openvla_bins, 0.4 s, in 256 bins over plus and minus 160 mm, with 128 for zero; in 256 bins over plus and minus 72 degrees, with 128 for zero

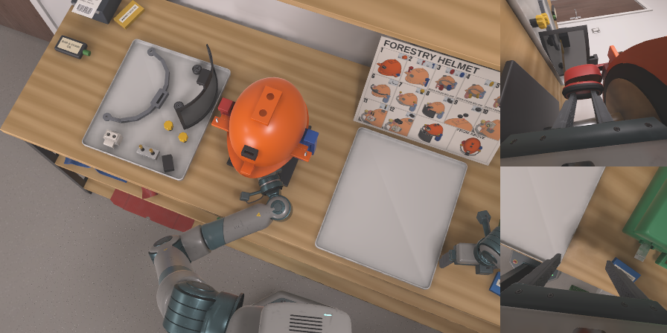R 576 262 1526, 6 32 95, 100 5 -8, 111. L -3 -116 1684, -34 -91 23, -1 -24 -97, 35. Base. Camera 1657, -6 -32 -95

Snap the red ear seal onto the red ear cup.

128 128 128 128 128 128 221 127 127 127 128 128 128 91 128 128 128
